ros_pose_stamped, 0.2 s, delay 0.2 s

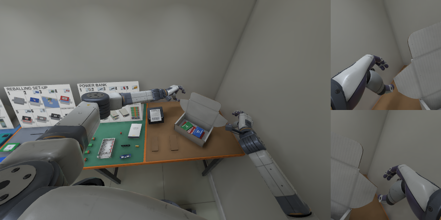R 645 -226 177, 62 18 -76, 78 -26 57, 55, tips 15 12 125, 24 81 126, 6 82 125, -10 40 66, -22 39 60. L 763 117 177, 38 -52 -76, -78 27 -57, 55, tips 15 -12 124, 24 -82 126, 6 -82 125, -10 -41 66, -21 -39 60. Base. Camera 128 25 691, 66 22 -72, 31 -95 0
right_pose: {position: {x: 0.6452, y: -0.2257, z: 0.1766}, orientation: {x: 0.729, y: 0.592, z: 0.317, w: 0.131}}
right_gripper: {position: 0.0547}
right_thumb: {thumb_x: 0.0150, thumb_y: 0.0118, thumb_z: 0.1246}
right_index: {index_x: 0.0237, index_y: 0.0815, index_z: 0.1257}
right_middle: {middle_x: 0.0064, middle_y: 0.0816, middle_z: 0.1252}
right_ring: {ring_x: -0.0100, ring_y: 0.0401, ring_z: 0.0659}
right_little: {little_x: -0.0217, little_y: 0.0393, little_z: 0.0600}
left_pose: {position: {x: 0.7626, y: 0.1166, z: 0.1773}, orientation: {x: -0.498, y: 0.796, z: -0.343, w: 0.022}}
left_gripper: {position: 0.0545}
left_thumb: {thumb_x: 0.0151, thumb_y: -0.0122, thumb_z: 0.1245}
left_index: {index_x: 0.0239, index_y: -0.0817, index_z: 0.1256}
left_middle: {middle_x: 0.0063, middle_y: -0.0817, middle_z: 0.1252}
left_ring: {ring_x: -0.0100, ring_y: -0.0406, ring_z: 0.0663}
left_little: {little_x: -0.0209, little_y: -0.0394, little_z: 0.0599}
base: {forward: 0.0000, left: 0.0000, turn_left: 0.000}

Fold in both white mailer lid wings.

right_pose: {position: {x: 0.6477, y: -0.2078, z: 0.1741}, orientation: {x: 0.729, y: 0.592, z: 0.318, w: 0.132}}
right_gripper: {position: 0.0545}
right_thumb: {thumb_x: 0.0152, thumb_y: 0.0121, thumb_z: 0.1246}
right_index: {index_x: 0.0236, index_y: 0.0820, index_z: 0.1257}
right_middle: {middle_x: 0.0064, middle_y: 0.0817, middle_z: 0.1253}
right_ring: {ring_x: -0.0100, ring_y: 0.0401, ring_z: 0.0657}
right_little: {little_x: -0.0215, little_y: 0.0393, little_z: 0.0601}
left_pose: {position: {x: 0.7562, y: 0.1012, z: 0.1750}, orientation: {x: -0.499, y: 0.796, z: -0.343, w: 0.024}}
left_gripper: {position: 0.0549}
left_thumb: {thumb_x: 0.0151, thumb_y: -0.0125, thumb_z: 0.1244}
left_index: {index_x: 0.0239, index_y: -0.0813, index_z: 0.1256}
left_middle: {middle_x: 0.0063, middle_y: -0.0821, middle_z: 0.1252}
left_little: {little_x: -0.0206, little_y: -0.0394, little_z: 0.0600}
